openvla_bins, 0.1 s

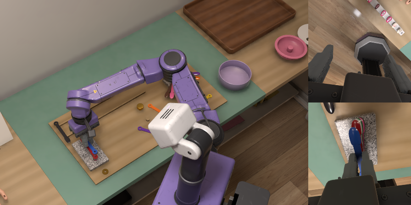R -240 138 1848, 4 69 72, 80 -46 39, 11. L -451 353 1375, -4 60 80, 37 -73 57, 94. Base. Camera 1655, 4 -60 -80

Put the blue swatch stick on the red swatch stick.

128 129 129 128 128 128 0 128 128 128 128 128 128 255 128 128 128
